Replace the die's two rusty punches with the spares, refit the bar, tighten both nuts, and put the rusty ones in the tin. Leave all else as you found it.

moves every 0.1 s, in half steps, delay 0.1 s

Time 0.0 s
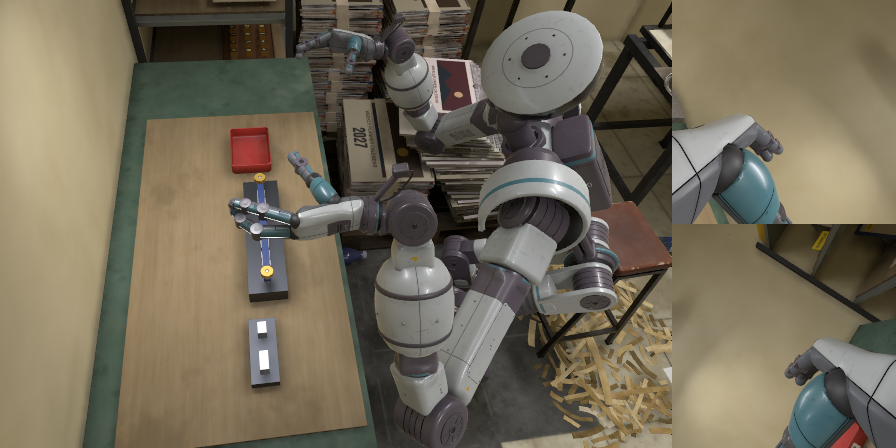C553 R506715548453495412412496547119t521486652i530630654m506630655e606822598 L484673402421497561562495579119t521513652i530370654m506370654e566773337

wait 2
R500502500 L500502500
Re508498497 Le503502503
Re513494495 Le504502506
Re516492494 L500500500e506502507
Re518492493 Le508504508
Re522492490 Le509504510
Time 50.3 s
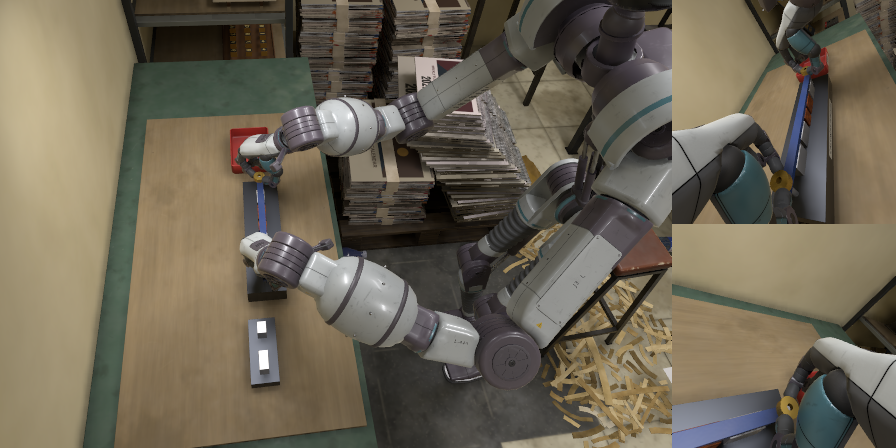C553 R468762482500600500416500554009t524536633i526577634m509555579e568753539 L476758410500600500564500423008t524461632i526419634m509446582e594734356

R498498502500416500500 L499500504498416500500
R498498502498400500500 L499500504498400500500m500498499e530552534
R498498502498396500500 L500500502498396500500
R498498500498392500500 L500500502498392502500
R498498500496390499500 L498500502496390501500
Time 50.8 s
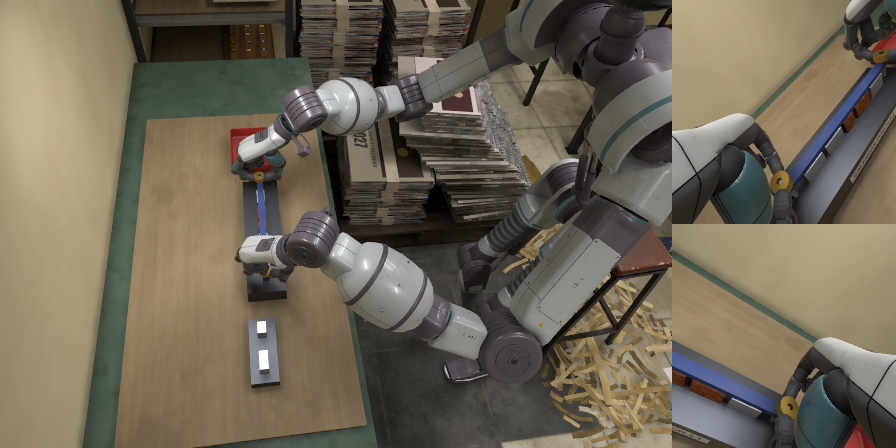C553 R467762482500600502401501488010t524536633i526577635m509556578e568750560 L477758410501600501598500482009t524462633i526420634m509445579e601746365

R498498500496392499500 L498498502496392499500
R498498500496396499500t501514495i503486494 L498498500496396499500
R496498499496412499500t500508497i501492497 L498498500496412499500t501491497i501507498
R496498499496444499500t500501500i500499500 L498498498496444499500t500499500i500501500
R498498500496490499500t500499500i499500500 L496498497496490499500t501500500i500499500
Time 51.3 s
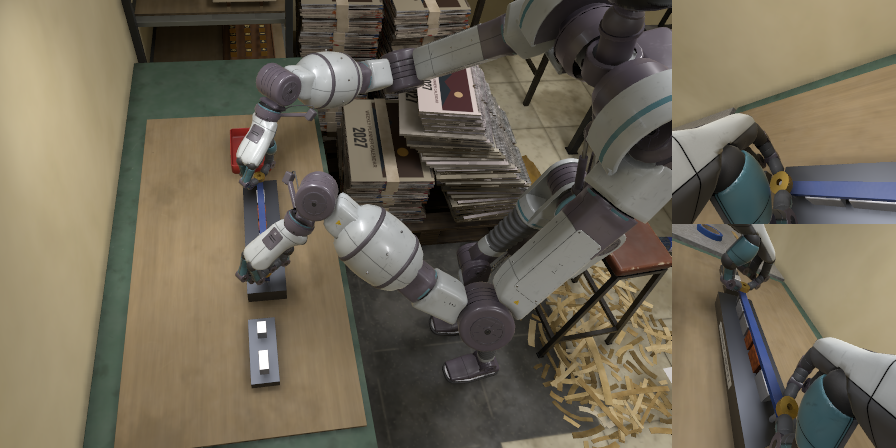C553 R466762482499600501453501412010t524536633i526578635m509556578e561737572 L478758410499600502571500570010t523463633i526421634m509444579e594754389

R498500502498546498500i500500499 L497500495498544500500t501500499
R500500502498584498500t499499499i500500499 L499502496498584498500t501500499i500499499e534486417
R502500500500600500500i500501499 L499502496500600498500i500498500
R502500498500604500500t500495499i499504499 L497498495502604500500t500504501i500496500
R502502498500606500500t500494500i499507500m500499506 L496500497504608501500t500504501i500496500
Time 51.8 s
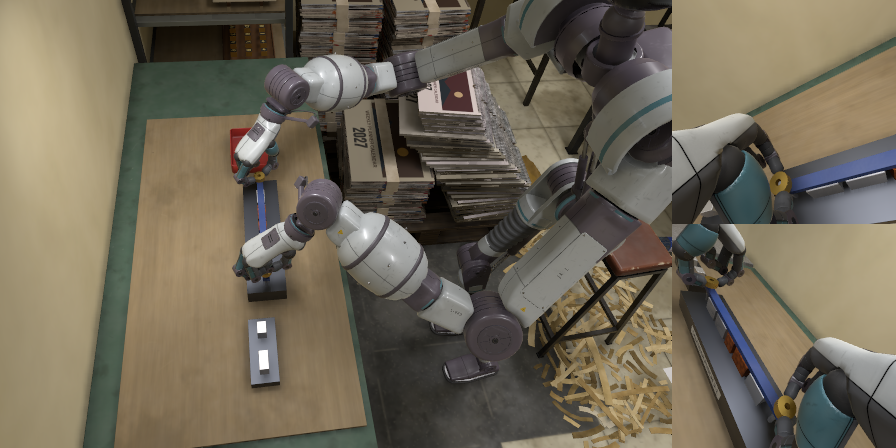C553 R466761482500600500419500441013t524534633i526579635m509556578e566742571 L477758410501600499595500532013t524465633i526419634m509444579e598751376

R502502500502608500500t500499501i500500501m500499515 L496500497504610501500t500500501i499500501m500501510
R502502500502608500500t500499501i500496501 L498500498504606501500t500495500i499503501m500501514
R502500498504604501500i500495500 L496498497504602501500
R505500497504584499500t500501500i500498500 L496498499504584499500t500496499i501505500
R505500497504554499500t501506498i501497498m500500499 L496498499504552499500i500500499
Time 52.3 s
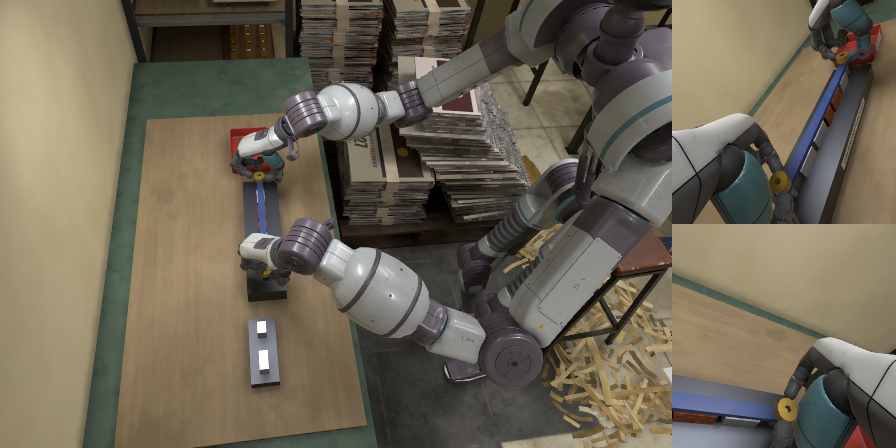C553 R467761483500600498405501532017t524530634i526580635m509555593e568752549 L477759410500600498581499442012t524464634i526418635m509446592e598740360

R504502501504526499500t501512496i501492496m500499496 L500500502504526499500t500498498i501506498m500500499
Rt500501500i500499500m500499500 Lt501492496i502511495m500501496
Rt500502500i500499500m500500501 Lt502487494i503516493
R500498500t501508498i501493498m500500499 Lm500500496
Rt501515495i502487494m500500496 Lt502486494i503515493m500500496
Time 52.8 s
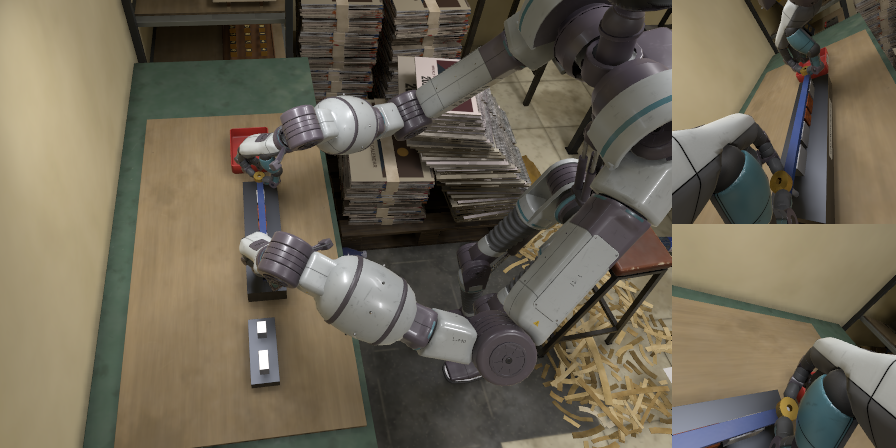C553 R467761482500600500416500554012t524533633i526578635m509554592e567752541 L476759410500600500564500423009t524462632i526420635m509446590e594736359

R500500502500478500500t502518492i503483491 L502498500500478500500t502483493i503518492m500500496
R498498502500440500500t502518492m500500496 L502498500498440500500t502482492i503518491m500500496
R498498502500412500500t502521491i503481490m500500496e510488598 L502496502498412500500i503519491m500500496e536540513
R498498502498400500500t502520492i504481491m500500496 L502496502498400502500m500500496
R498498500498394500500m500500496 L500496502498396502500t503481492m500500496
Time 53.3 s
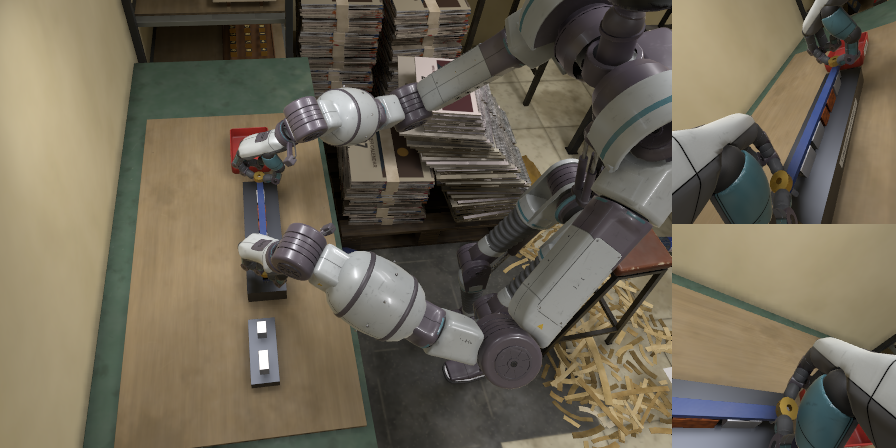C553 R467761482500600501402500522009t525536633i526577635m509554586e568751552 L476759410501600500587499450008t523462632i526421634m509446584e599740360

R498498500498392500500t501519492i503482491m500500496 L500496500498392502500m500499497
R498500498496392499500t501517493i501484492m500500496 L500496502498392502500
R498500500496394497500t501515494i501485492m500501497 L498496502496394501500t503482492i503517492m500498498
R498500500496396497500t501514494i503486493m500501498 L498496500496396501500
R498496500498420500500t501512495i503486493m500502498 L496494499496420501500t503483493i503515493
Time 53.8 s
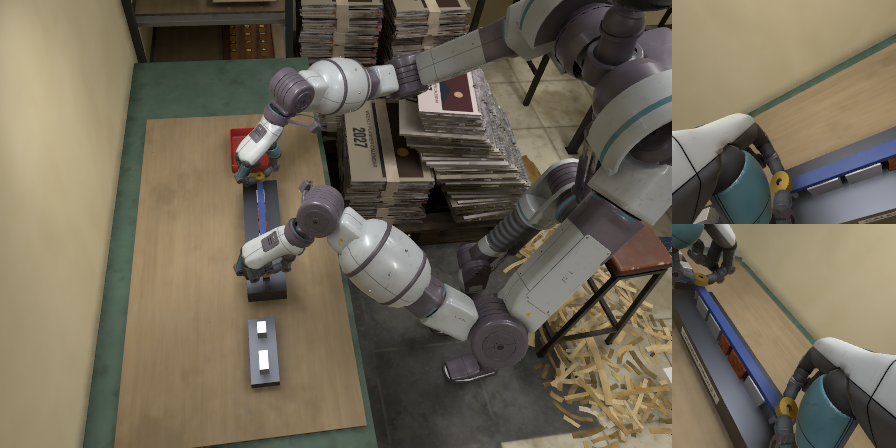C553 R467761482499600501425500433009t525536633i526578636m509554580e565741572 L477758410500600502591499541009t523463633i526422635m509445579e598751377

R498492502498454500500i502487494m500501499 L496490499496452499500t504483493
R500492502498480498500t500511495 L496488497496480499500t504484493i503514494
R500492502i502488494 Li502513493
Rt499510496 L496490499498498500500t503485494i502512494
Lt503486494i502511494
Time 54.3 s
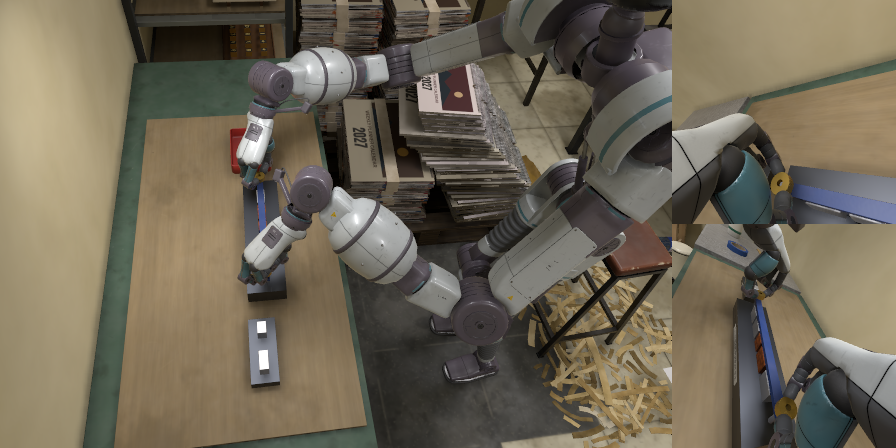C553 R466761482500600500457500410010t525536633i526578636m509556579e560735573 L477758410500600501568500573010t524464633i527423635m509444578e593753388

Rt499509496i502489494 Lt503488495i502510495
R500494502500502500500t500504498i501495497 L496492499500502502500t501494498i500505498
R500496502500506500500t501500500i499500500 L496492499500506502500t499500500i499500500
R500498502498530500500t501499500i500501500 L496494501500530500500
R500500500498564500500t500499500 L498498502500564498500t500500499i500499499e526492438
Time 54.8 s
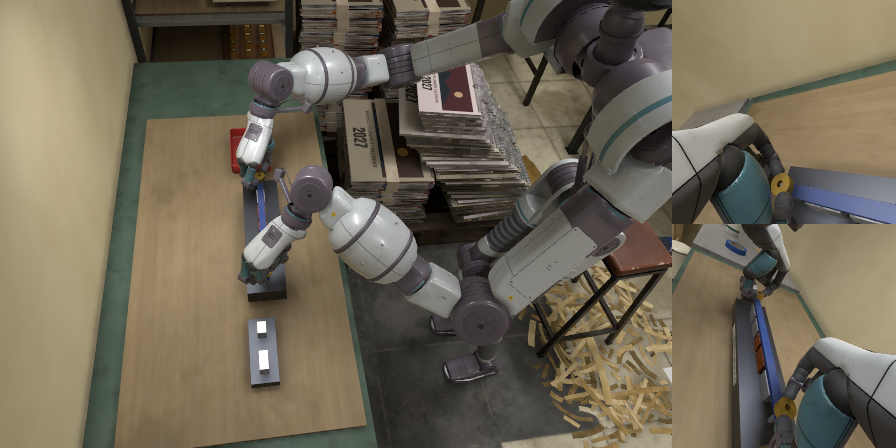C553 R466761482500600500455500411011t525535634i526578636m509556579e560735573 L477758410499600500569500572012t523465634i526422636m509444578e593752387

R502504500500590498500i500500499 L500502498500590500500t501500499i500499499
R503504496500600500500t500498500i500501500 L501502496502600500500t501501499i500499499
R503502496500604502500t500494501i499506499m500500501 L501500496504604501500t500506501i499494500m500500502
R502502498502606500500t499493501i499507499m500499507 L498500498504606501500t500506500i499493500m500501507
R500500500502606500500t499500499i500496499m500498514 L498500500504606501500t500497500i500499500m500502514
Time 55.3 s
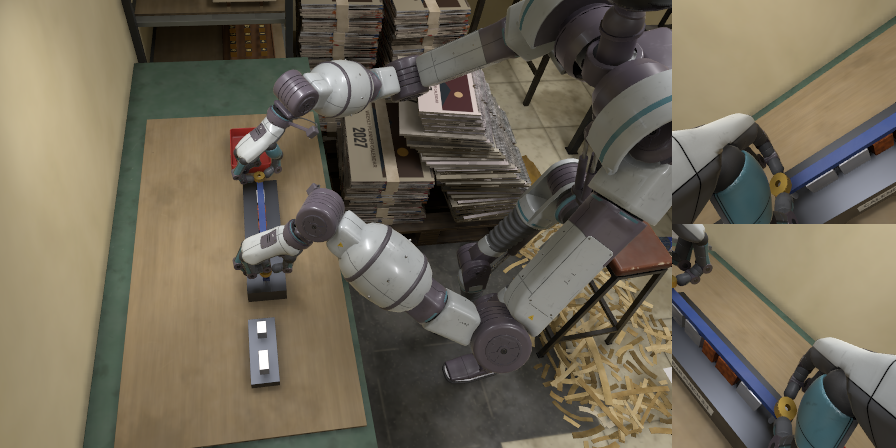C553 R467761482501600499406500465016t525532634i526581636m509556579e567745568 L477758411501600499600500505016t524467634i526418635m509444579e600748369

R500500500502604500500t499506498i501494499 L496498499504604501500i500501500
R502500498504600501500t500502499i500499500 L496498499504598501500t500495499i500501500
R504500499504574499500i500501500 L496498499504572501500t500496499i500499500
R502498498504540499500t500499500i500497501 L496498499504540499500t500502500i500501500
Rt500506498i501493498m500500499 L498498502t501498499i501505499m500500499
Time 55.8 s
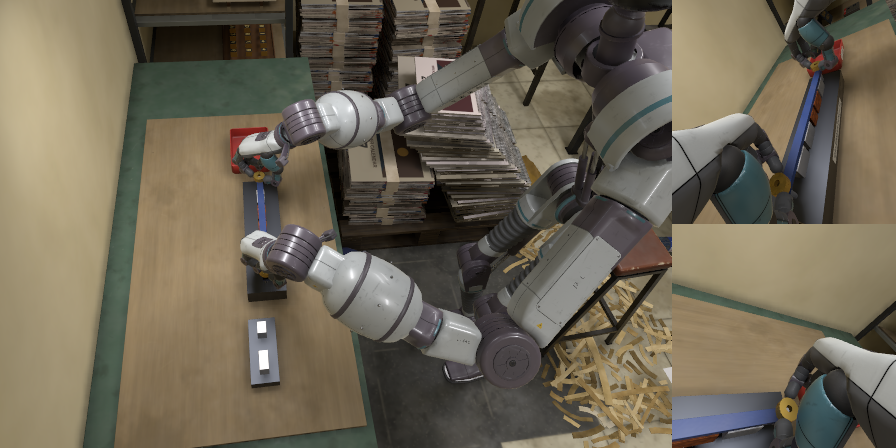C553 R467761482500600498412501548016t524531633i526582635m509554592e566752545 L477758411499600499570500428014t524465633i525416635m509446592e596736358

R502500500502498500500t501514495i502487494m500500496 L497498506502498500500t501492496i502512495m500500496
R502500500502462500500t500499500i500500501m500500501 L499500504500464500500t502483493i503517492
R500498500502426500500t500505499i501494498m499500500 L499500504500426500500t502481492i503516493m500500496
R498498502500404500500t501512496i502486494m500500497e509482603 L501498504500404500500t502480492i503516493m500500496
R498500502498398500500t502519493i504481490 L501500506500398500500m500500496e523548539
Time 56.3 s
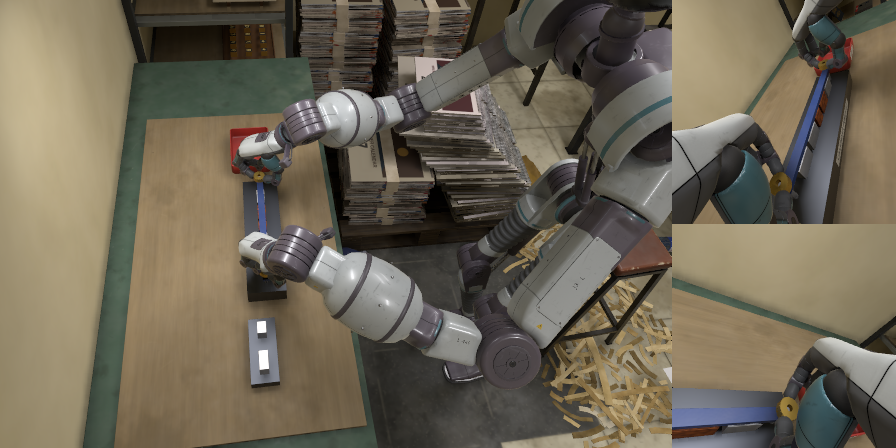C553 R467761482500600501405500530012t524533632i526578635m509554592e567751550 L476758411500600500582500443010t524464633i526422633m509446588e597738359

R498498502498396502500m500500496 L499500506498396500500m500500496
R498498500496394501500t502518493i504480490m500500496 L499500506496394499500m500500496
R498498500496392499500t502516493i502482491m500500496 L499500506496394499500
R498498500496396497500t502515494i501483492m500500496 L499500506496396499500t503481491m500500496
R498498500496404499500t503514495i500484493m500500496 L499500504496404499500
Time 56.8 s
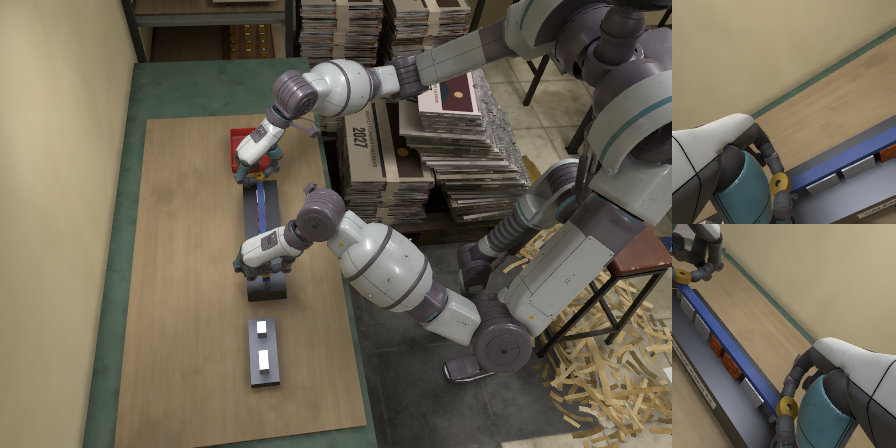C553 R467761482500600502419501442008t523536632i530576635m509554585e565741572 L477758410500600501595500531009t523463633i526421634m509446582e599750373

R498494500496434499500t502513495i502485493m500500496 L497496504496434499500
R498492502496466499500t502511495i501486493m500501497 L497492506496466499500m500499499
R500492502498488498500t501510496i501487494m500501498 L497492504498486498500
R500492502498496500500t501508497i501488495m500502498
Ri502489495
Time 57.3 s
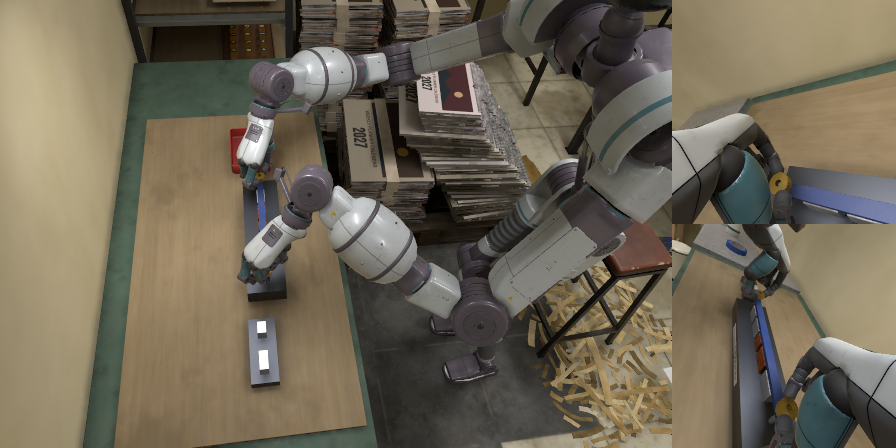C553 R467761482500600500457500410009t525536633i526577636m509555580e560735574 L477758411499600500568500573010t523463633i526421635m509445579e592752387

Rt501507497i502490495
Rt500504498i501493496 Lt502486494i502513494
R498496502500504500500t500502500i500497499 L495494503500504500500t501495498i501505498
R498498502500514500500t499500500i499500500 L498496502500514500500t500501500i500499500
R500500502500544498500t500500499i500501500 L498498502500544500500
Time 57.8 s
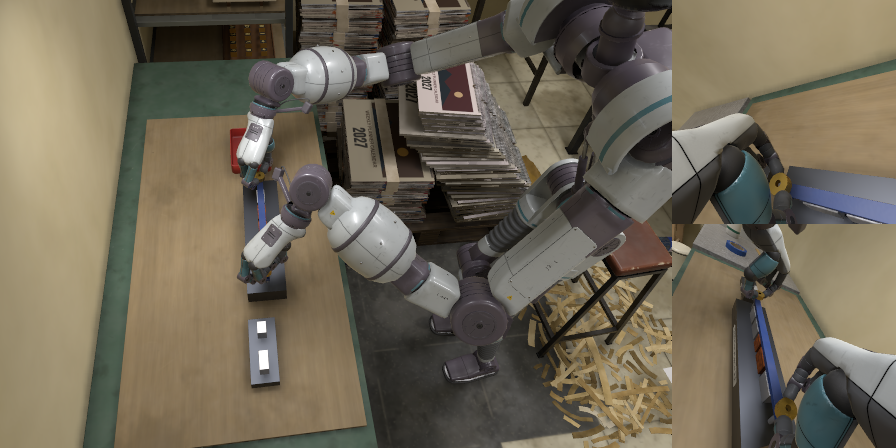C553 R466760482499600500454500411012t525534634i526578637m509556578e560735574 L477758411500600500571500571011t523464634i526421635m509445579e593752386

R502502502498576498500t500499499 L498500500502576500500t500501500i500499500e535488423
R502504500500596500500i500500499e534546482 L501502496502596500500i500499500
R502502498500602500500t500496500i500502499 L501500494502602500500t500503500i500497500
R502502498500606500500t500493500i499508499m500499505 L499502496504604501500t500505500i499495500m500501504
R500502500502606500500i499509499m500499507 L496500497504606499500m500501508
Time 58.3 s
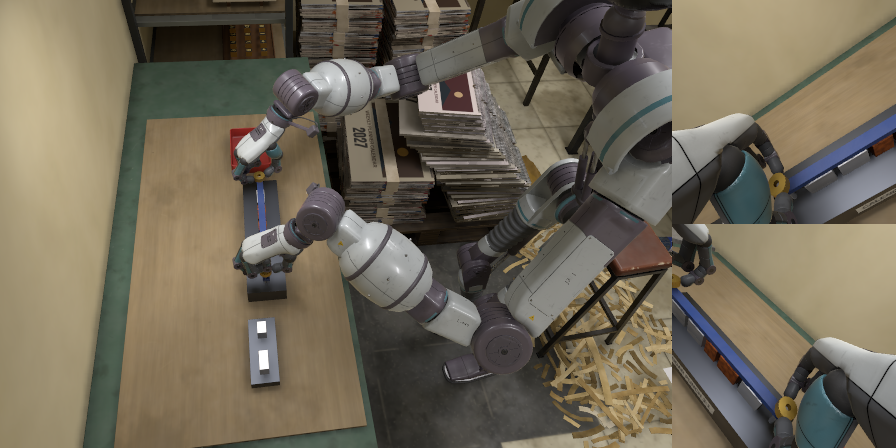C553 R467761482501600499404500473018t524531633i526582636m509556579e567745567 L477758411500600498600500498016t523467634i526417635m509445580e600746366

R502502500504606501500t500505500i501496499m500498514 L496500499504606499500t501495499i500505500m500501513
R502500498504604501500t500509500i501494500 L496498499504602501500t501495499i501505500
R502500498504590501500t500511500i501495500m500500507 L496498499506588501500
R503498496504560501500t500498500i500496500 L496498499504558501500t500501500
R502498500504530499500t501503498i501495498m500500499 L496498501502530498500t501494497i501506497m500500499
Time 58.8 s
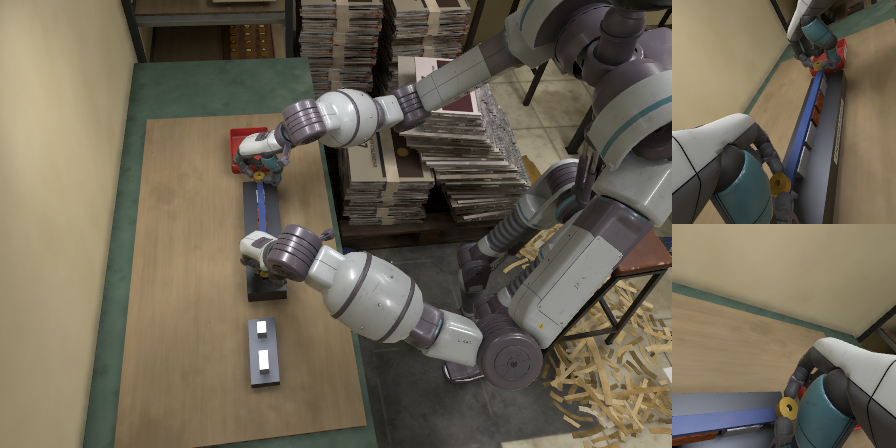C553 R467761482499600499412500547012t524534634i526580636m509554593e566751548 L476758411499600499570500429012t524465633i526420635m509446592e596736357

R500502502502508498500t502510495i502488494m500500496 L497500504502510498500t501487495i502514494m500501496
R500502502502484498500t502519492i503483491 L499498504502484500500t501485494i502514493
R500500500502446500500m500500496e504492564 L500498502500446500500i502512494m500500496
R498498500500416500500t502520492i504481491m500500496 L500498502500416500500t502483494i503513494m500500496e532538512
R498500502500400500500m500500496 L500498502498402500500t503482493i503515493m500500496
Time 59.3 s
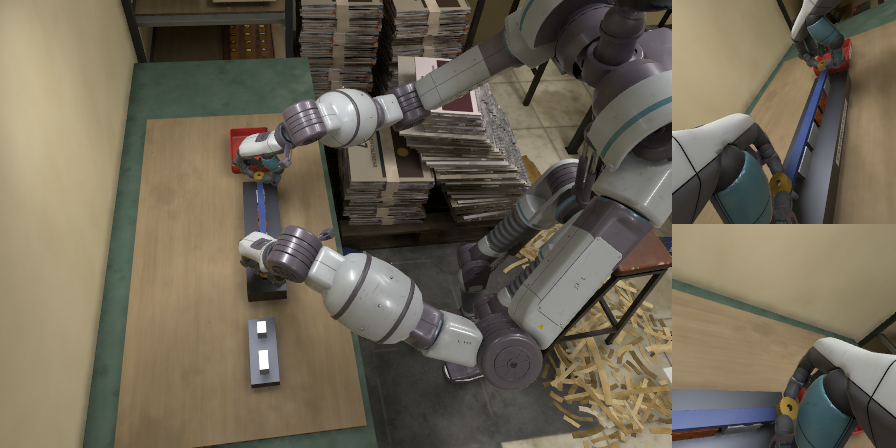C553 R467761482500600501405499532010t525536633i526578635m509554588e566751548 L476759411500600500581500441009t524464632i527423634m509446588e596736358

R498500500498398500500m500500496 L500498502498398500500t503482492m500500496
R498500498498396500500t502518492m500500496 L499498504498396502500m500500496
R498500498496396497500t502516493i500483492m500500496 L500498502498396502500t504483493i502514493m500500496
R498500498496396497500t503515493i499485492m500500496 L499498504498396502500
R498500498496400499500t503514494i499485493 L499498504496398501500t504485493i502513493m500499497
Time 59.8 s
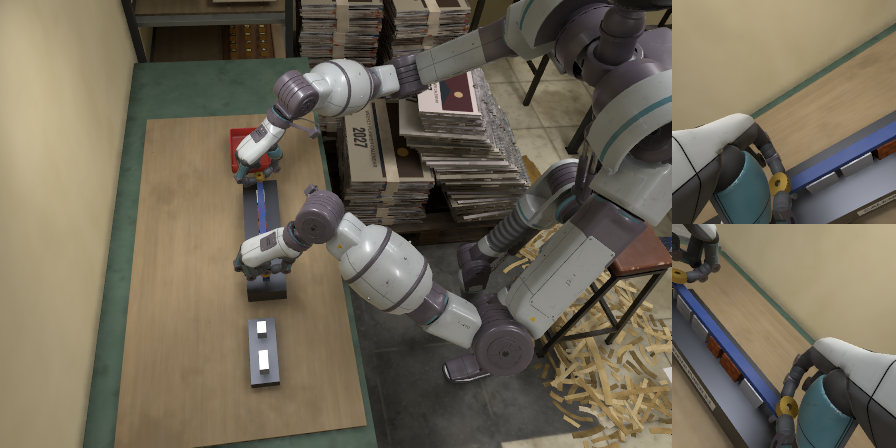C553 R467761482500600502417501444008t523537633i530577635m509554582e566742571 L477758410500600502596499528009t523464633i527423634m509446581e599747369

R498498500496414499500t503512495i500487494m500501498 L500496502496412501500i502512494
R498494500496444499500i501487494 L498492502496444499500m500498498
R498492500498472498500i502488494m500501499 L498490502496472499500t503485494
Rt501511496 L498490502
Ri502488495
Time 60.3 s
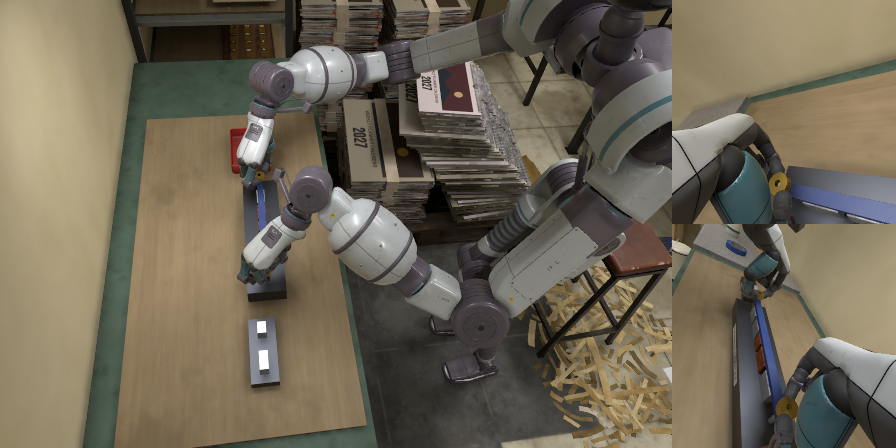C553 R467761482500600500457500410010t525536633i527577635m509556579e559734575 L477758411500600501568499573010t523463633i527422634m509444579e593751385

hold
Lt504487494i502512494
R500498502 Lt502492497i501508497
R500492502t501510496i502489495 L498492500498504500500t500499499i500502499
R500488502 L498494500500522500500t500501500i500500499
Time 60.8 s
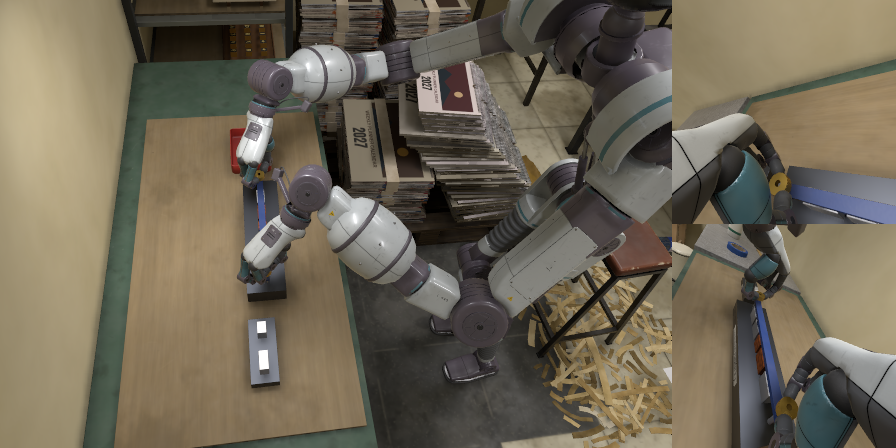C553 R466760482500600500457500410010t525536633i526577635m509556579e559733575 L477758411500600501568500573010t523464633i527422635m509444579e592751386

R500486502 L498496500500562500500i500500499
R502490498500514500500 L500498498500592500500t500501499i500500499e542484408
R503494496500550500500 L501500494502600500500i500499500
R502500498500582500500 L501500492504600501500t499504500i500496500
R502500500500598500500 L499500496504600501500t500506501i500493500m500501506
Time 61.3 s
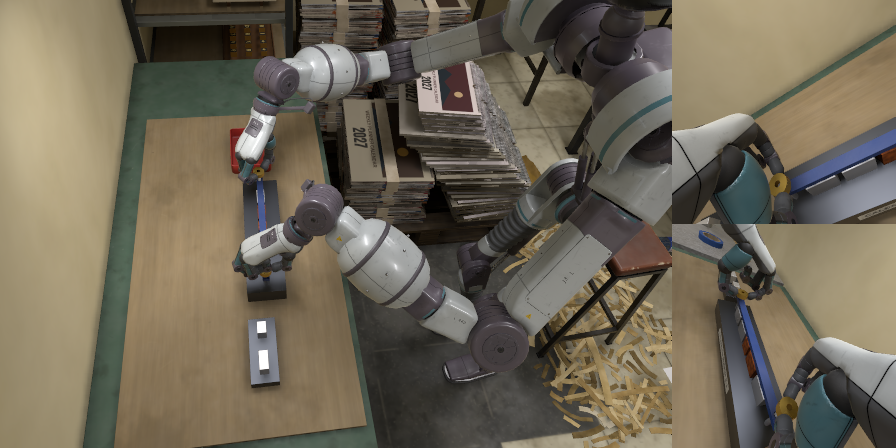C553 R466758482501600500438500422010t525536633i526577635m509556579e560734575 L477758411501600499599499517013t523466633i526420635m509444579e598748371

R500500500500600500500 L498498498504600501500t501500501i500498501m500501514
R498498498500570502500 L496500499506600501500t501496500i499499500
R498498498502532502500 L496500497506600501500i499500500
L496498499504580501500t500495500
L496498501504548501500t500497500
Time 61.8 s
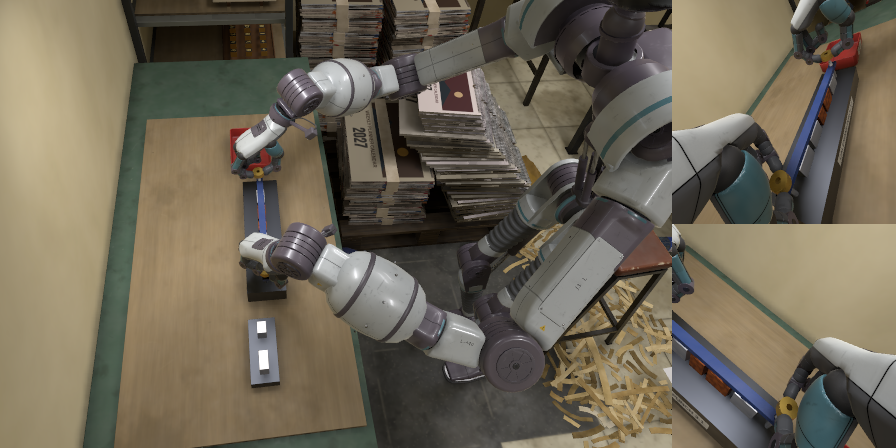C553 R466757482500600499405500469010t525536633i526577635m509556579e564742570 L476758410499600499575500434014t524465633i525416635m509445592e597737357

L497500504502520498500
Lt501499499i501504499
L500498502500474500500t501492496i502511496m500500497e512530523
L500500502500432500500t502484492i503518492m500501496e532556535
L502502502500406500500t502483492i503515493
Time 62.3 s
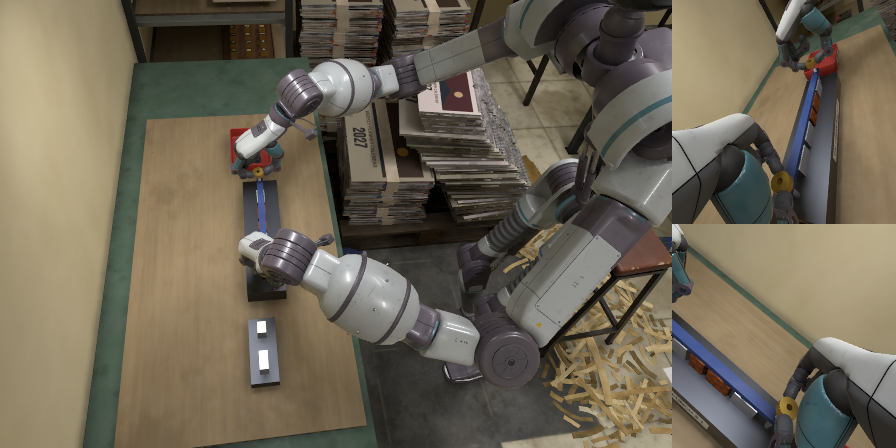C553 R466757482500600500405500469010t525536633i526577635m509556579e564742570 L476758410500600500574500433010t524463633i526421633m509445591e595736358

L502498502498398500500t503481492i503515494m500500496
L502498502498394500500i503515494m500500496e510548555
L499500504498390502500i502516493m500500496
Rt500510496i502488494 L497500504496388501500m500500496
L498500502496386499500m500500496
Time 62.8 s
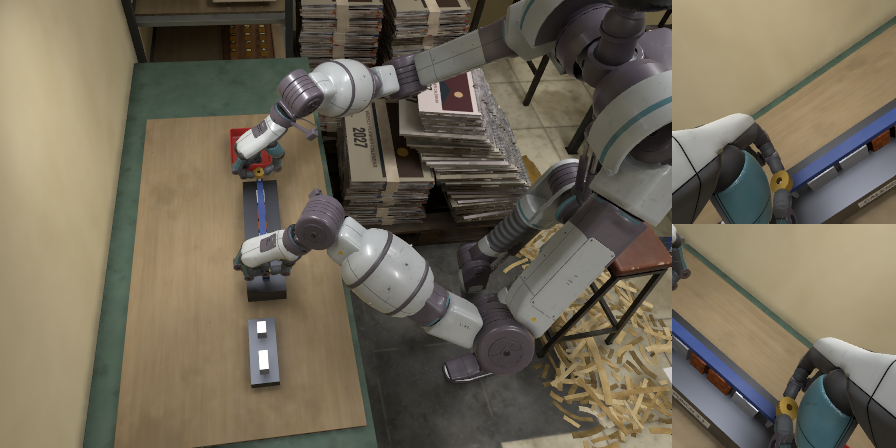C553 R467757482500600500405500469010t525536633i526577635m509556579e564742570 L477758410500600502596500529008t524462632i526421634m509446584e599751375

L496498501496396499500
L496494501494432499500m500500497
L494492501494468499500
L494494499496488499500m500499498
hold
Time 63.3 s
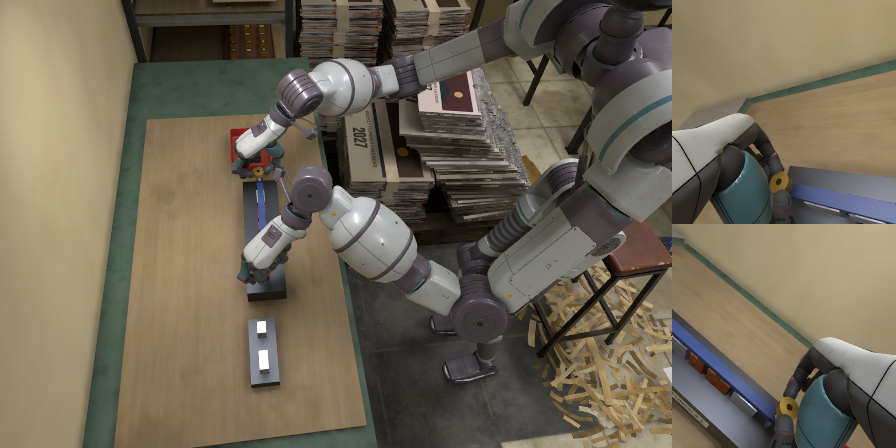C553 R467757482500600500405500469010t525536633i526577635m509556579e564742570 L477758410500600501568500573008t523462632i526421634m509446580e593753389

hold
hold
hold
R498502500
R498504500
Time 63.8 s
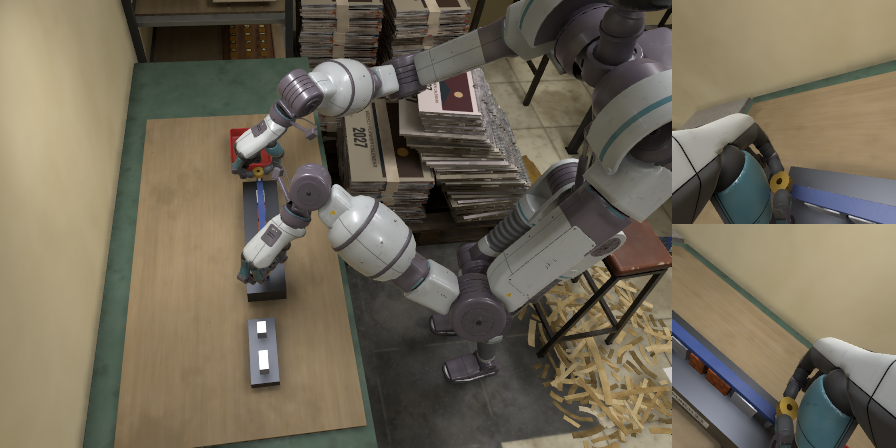C553 R467757482500600500405500469010t525536633i526577635m509556579e564742570 L477757410500600500568500573009t523462632i526421634m509445579e592753390

hold
hold
R500502500
hold
R502502498t500508497i502489494 L496494497t504485494i503514493m500499499
R511500498i502490495 L498486500500502500500t503487495i502511494
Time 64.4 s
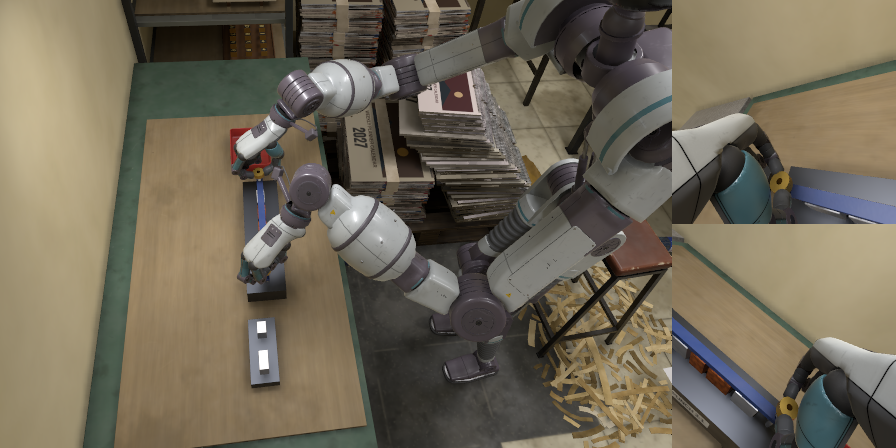C553 R467758482500600500405500469010t525536633i526577635m509556579e564742570 L477757410500600500568500573009t523462632i526421634m509445579e592753390

R527500497500502500500t500507498 L504482501502508502500t503490496i502509495
R552500495500506500500 L521488508506520503500t502491497i501508496e523506474
R575500490500506500500i502491496 L540496516507530503500t501492498i501507497
R592500487500508500500 L550496517509536504500t501493498
R594508487500508500500 L548498517509536504500i501506497
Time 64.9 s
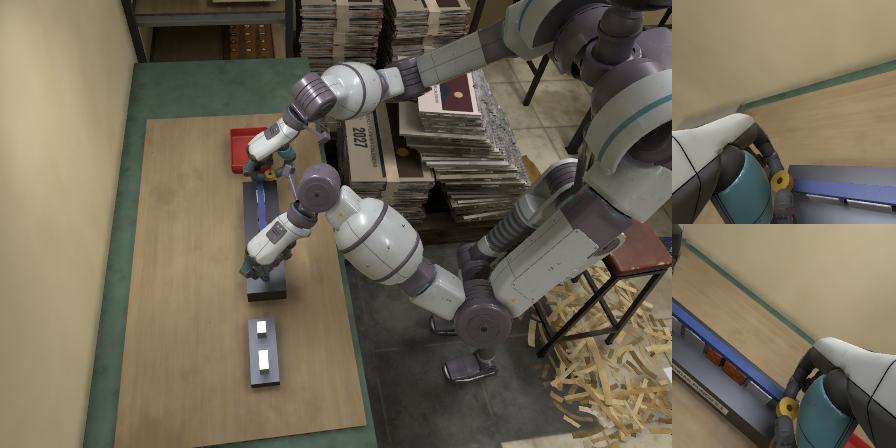C553 R479758480499600500404499473010t524535633i527577635m509556579e571747572 L482755413498600503579499561010t525463633i526421634m509444578e599755384

R585532490500508498500t501507498 L545500519511536504500
R564560494500508498500 L545502519511538504500t501493497
R535580496 L543502518509538504500i501506498
R513584498t501507497 L544502516509538504500t501494498
R502570498 L542504516511536504500t500494498
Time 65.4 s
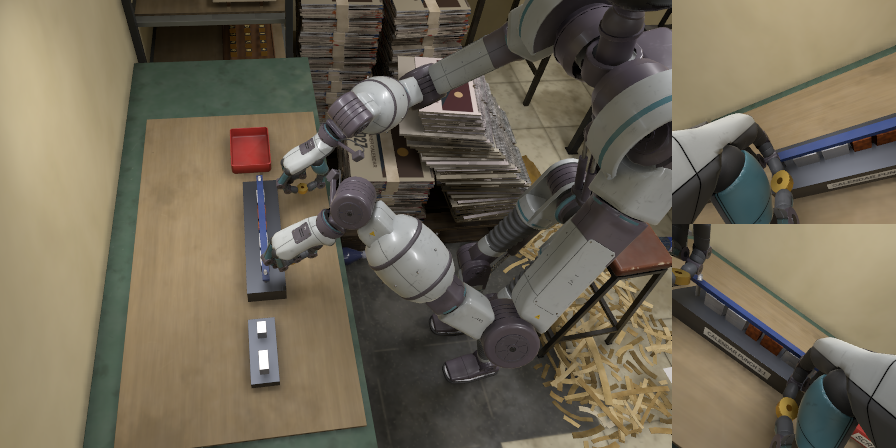C553 R495768478499600499402499479011t524535634i527577635m509556579e582754574 L493755417497599511594499535010t525463633i526420634m509444578e610759377

R500552500 L538512513511536504500
R500532500 L532524512510530502500t500492498i501507498
R500520500 L527542509506522501500
L519568508504512501500
R496506501 L511586506
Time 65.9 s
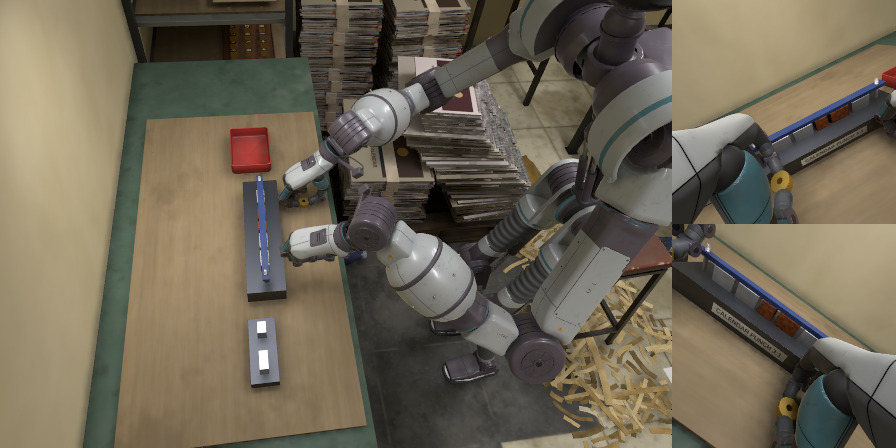C553 R496781478499600499402499478010t524535634i527577635m509556579e587757575 L502760421498598519600501507010t525462633i526420635m509444578e622761370

L504580503
L500560500
L498540500
L498524500
L498510500
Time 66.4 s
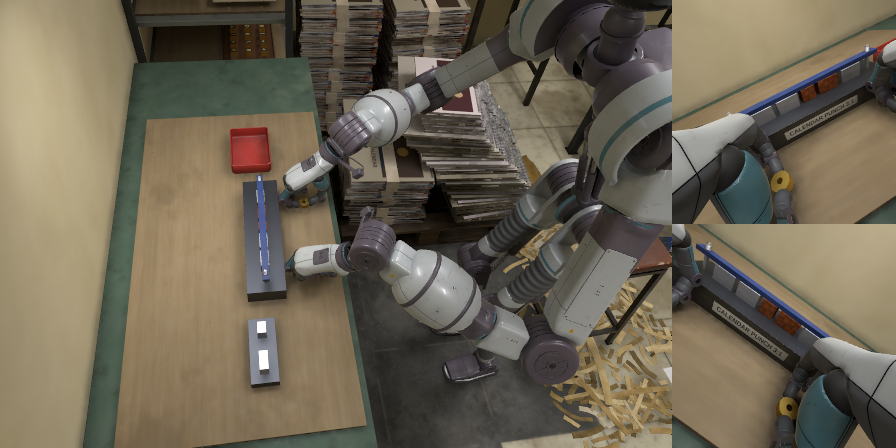C553 R496781478499600499402499478010t524535633i527577635m509556579e587757575 L504777422498598520600501505010t525462633i526420635m509444578e631764372

hold
hold
Rt500504499i500495498 L496504499498500500500t501495499i501505498
R496506501498500498500t500501500i500499500 Lt500499500i500501500
Rt500499500i500501500 L496502499t500501500i500499500
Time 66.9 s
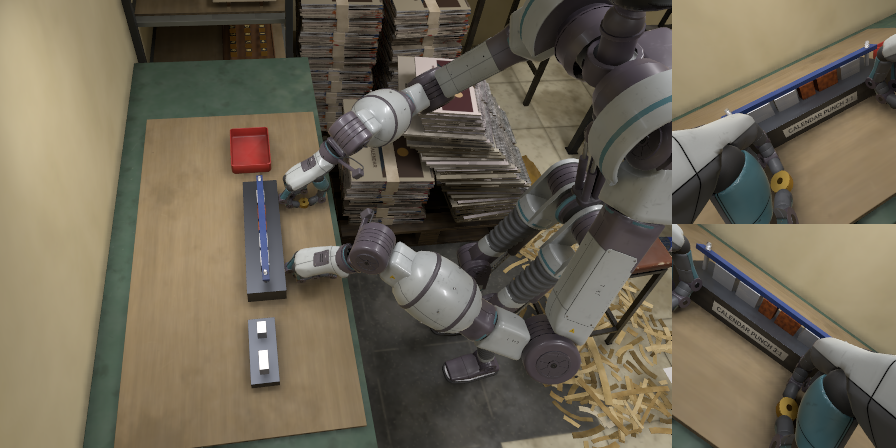C553 R496781478499600499402499478010t524535633i527577635m509556579e587757575 L504778422498598519600501505010t525462633i526420635m509444578e632765372

R496502501502500498500 L496500499
R496492499t500498500i500501500 L496492499502500498500t500501500i500499499
R496478499i500502500 L496476499t500501500i500498499
R496448499t500496500i500505500e476484500 L496450499t500504501i499495500
R498424502t500493500i499510500m500499505e465478500 L498428500500500500500t500507500i499493500m500501505
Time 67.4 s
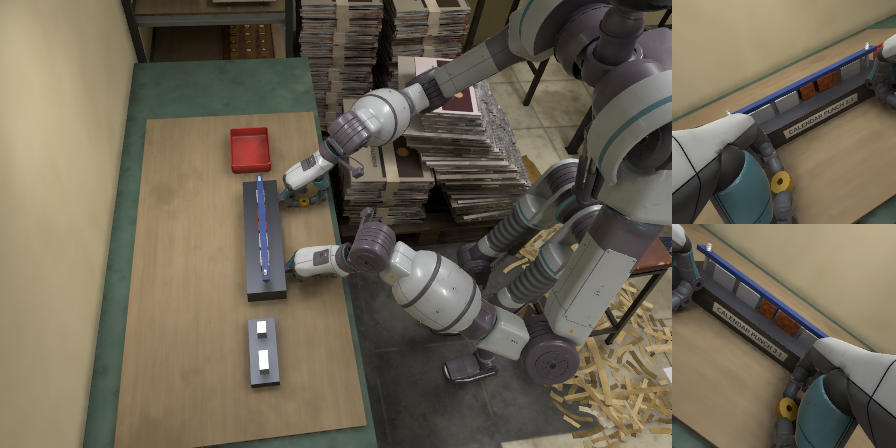C553 R496778478500600500402500478014t524533633i527579635m509556579e585756575 L503775422498598520600501505013t525464633i526418635m509444578e629764371

R496410501t500495500i498508500m500500507e460474495 L496412499t500506500i500496500m500502509e458476484
R491412502498500498500t500503500i499499500m500499513e459476490 L491410496t499498499i500502500m499502514
R477426502492502499500 L478424490506498499500t500498499i500501500
R469454504484504497500t500505500 L468450486514496501500t500495499i500503499m500500504
R462476507474506495500t500501500i500499500 L457472480524492502500t500499500i500501500m500499501
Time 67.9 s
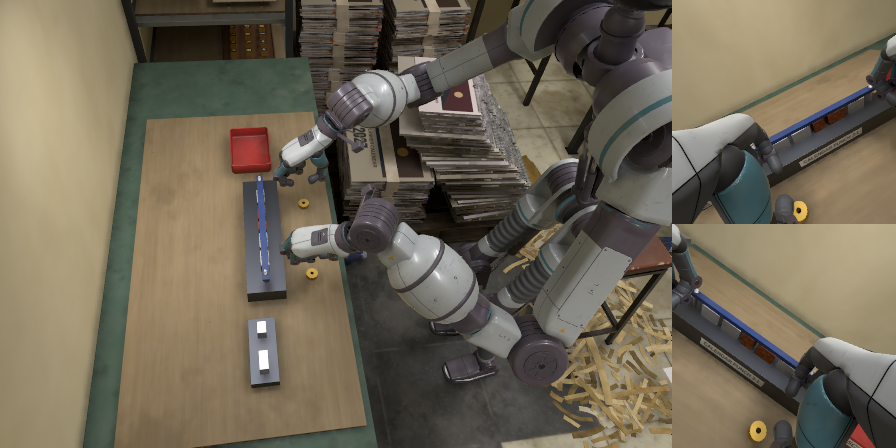C553 R493758479500600497402499479017t524531634i526583635m509554591e577751573 L501756421498598521600501506016t524468633i525415635m508446591e621759369

R460484509467508494500t500502499i500498499m500500499 L450482474530490504500t500501500i500501500
R455494510465510493500t500499500i500499500m500500501 L442498471534488502500t500499500i500503500m500500499
R451500509464510495500t500501500i500500501 L436504470534486504500t500499501i500502501m500500501
R446504508464508495500t500502499i500497499m500500499 L435508469534486504500t500499500i500501500m500500501
R445508510464508495500t500501500i500501500m499500500 L438510470532488504500t500496499i500504499m500500498
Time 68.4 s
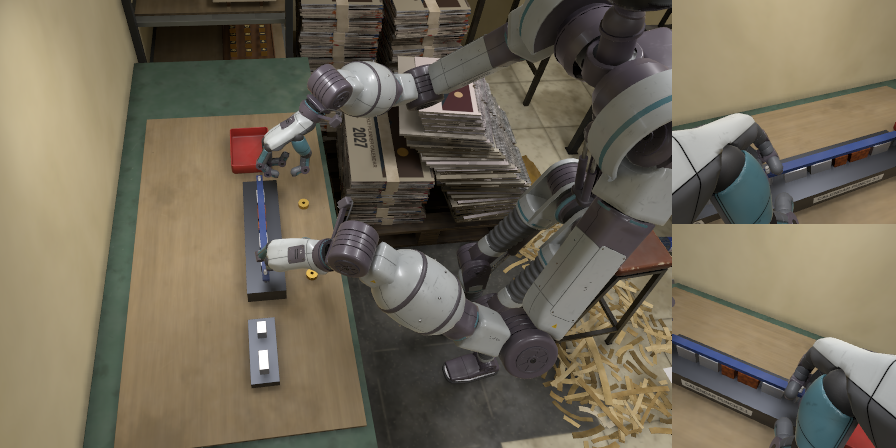C553 R482754479504595470401500486014t524533633i526581635m509554593e580753572 L488751416493589545599500515014t524466633i526418635m508446592e616760374

R445506510464510495500t500501500i500501500m499500500 L453508477524490504500t500501500i500501500m500500501
R450506509464510495500m500500501 L470506486515494505500t500498499i500503499m500500499
R458506506470508498500 L485502493507496503500t500501501i500499501m500500502
R470506507478506498500
R485504503 Lm500500501
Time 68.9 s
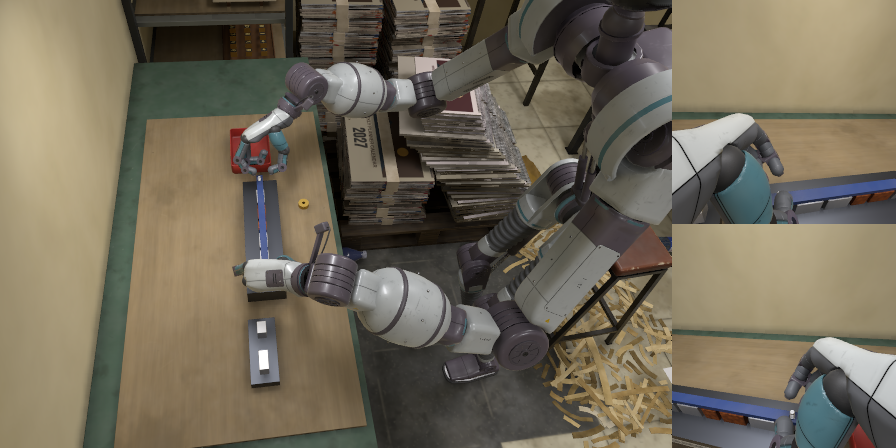C553 R469756480505582442400501493013t524535633i526582635m508554593e583757569 L477753411488578561598499521011t524464633i526420634m508446592e613760378

hold
R500500500500502502500 L500500500
hold
hold
hold
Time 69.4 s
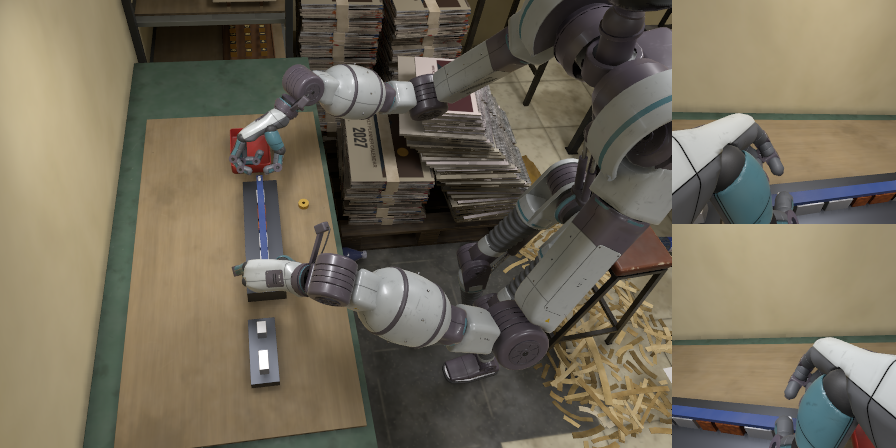C553 R467756481504579438400501495013t524535633i526582635m509554593e584758568 L476752411487578561598500522012t524465634i526419635m508446593e613761378

hold
hold
R500498500
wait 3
R500510500 L500510500
R500520500t500502500i500498500 L500520500t500498500i500502500
